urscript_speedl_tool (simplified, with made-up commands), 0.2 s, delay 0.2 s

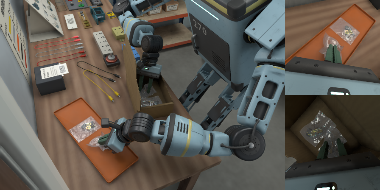R 24 704 694, -13 93 -35, -96 -2 29, 28. L -133 705 427, -68 71 20, 28 0 96, 2. Base. Camera 729, 1 73 68, 100 -2 0

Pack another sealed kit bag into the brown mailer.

right: speedl(in_tool([0.031, 0.012, -0.168, 0.20, 0.44, -0.38]), a=5)
right: rq_move(161)
left: speedl(in_tool([-0.027, -0.014, -0.200, -0.16, -0.06, 0.16]), a=5)
left: rq_move(246)
set_base([0.000, 0.000, 0.00])
